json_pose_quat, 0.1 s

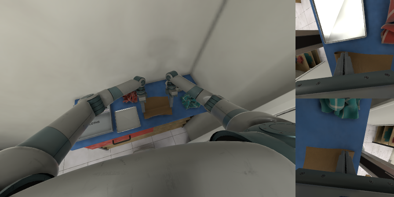R 493 -297 821, -44 0 -90, -90 -1 44, 2. L 494 -59 821, -44 0 -90, 90 1 -44, 2. Base. Head -12 58. Camera 124 -16 1611, 51 -11 -85, -21 -98 0
{"right": {"position": [0.493, -0.297, 0.821], "rotation": [0.160, 0.692, -0.685, -0.162], "gripper": 0.002}, "left": {"position": [0.494, -0.059, 0.821], "rotation": [0.161, -0.686, -0.692, 0.158], "gripper": 0.002}, "base": [0.000, 0.000, 0.000], "head": [-0.210, 1.014]}

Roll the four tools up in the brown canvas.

{"right": {"position": [0.495, -0.297, 0.816], "rotation": [0.171, 0.689, -0.683, -0.172], "gripper": 0.000}, "left": {"position": [0.496, -0.059, 0.816], "rotation": [0.171, -0.683, -0.690, 0.168], "gripper": 0.000}}
